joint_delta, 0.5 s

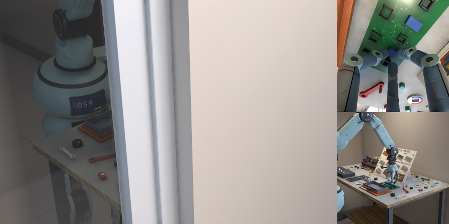R joints -3 31 108 0 32 -7, 457 26 36, 1 0 -100, 98 18 1, 19, tips 0 -18 147, 15 9 147, -15 9 146. Torso joints 251. Base. Camera 1956 -633 905, -80 41 -44, 47 88 -4

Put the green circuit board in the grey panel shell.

R501524499500476499498t500506499i500500500m500500500
